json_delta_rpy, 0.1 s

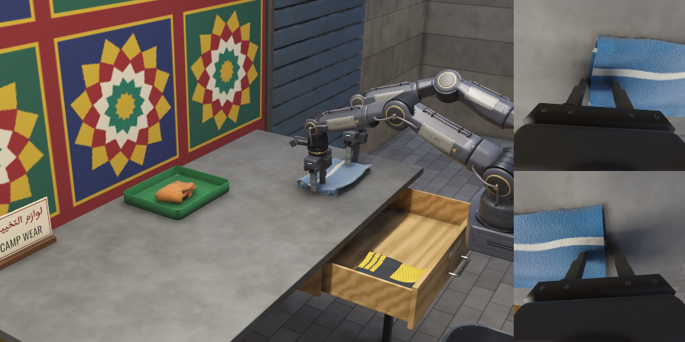R 673 -130 826, 0 12 -99, 0 -99 -12, 52. L 673 125 826, 0 -12 -99, 0 -99 12, 49. Base. Camera -246 1898 1714, 51 -77 -39, -83 -55 1

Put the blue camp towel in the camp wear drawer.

{"right": {"position": {"x": -0.2, "y": 0.1, "z": -2.7}, "grip": 0.44}, "left": {"position": {"x": -0.3, "y": 0.0, "z": -2.7}}}
